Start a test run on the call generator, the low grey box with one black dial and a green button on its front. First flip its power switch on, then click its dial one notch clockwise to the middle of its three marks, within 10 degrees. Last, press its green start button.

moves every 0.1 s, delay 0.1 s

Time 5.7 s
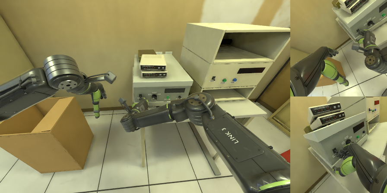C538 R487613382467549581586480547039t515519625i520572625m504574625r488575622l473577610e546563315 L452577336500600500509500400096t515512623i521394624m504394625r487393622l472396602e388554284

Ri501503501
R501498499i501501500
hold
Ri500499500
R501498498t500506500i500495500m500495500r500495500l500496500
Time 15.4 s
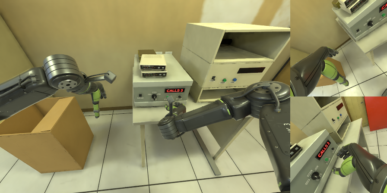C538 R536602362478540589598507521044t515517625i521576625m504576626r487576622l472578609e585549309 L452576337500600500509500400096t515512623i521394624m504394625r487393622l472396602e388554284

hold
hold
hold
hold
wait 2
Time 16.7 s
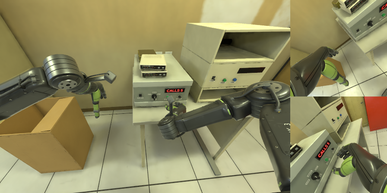C538 R536602362478540589598507521044t515517625i521576625m504576626r487576622l472578609e585549309 L452576337500600500509500400096t515512623i521394624m504394625r487393622l472396602e388553284

done
